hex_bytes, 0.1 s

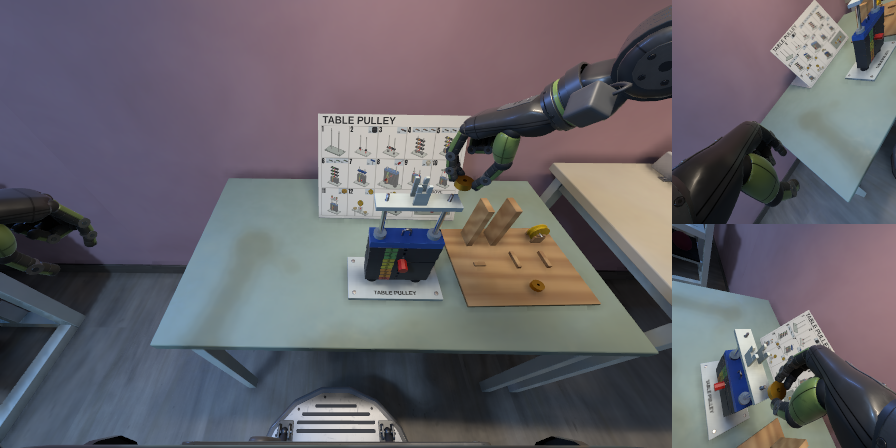R 216 260 333, -2 100 0, -66 -1 75, 19, tips 15 27 124, 24 63 125, 7 60 125, -10 43 56, -21 42 51. L -395 307 213, 1 100 0, -43 1 -90, 23, tips 15 -20 125, 15 -74 125, 6 -43 74, -10 -40 66, -21 -39 60. Base. Head 0 49. Camera 584, 0 75 66, 100 0 0

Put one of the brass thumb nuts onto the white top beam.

83980D8217FD827801F3F800800800800800800800800800800800800800800800800800800800800800C2C800800800800800800800800800800800800800800800800800800800800
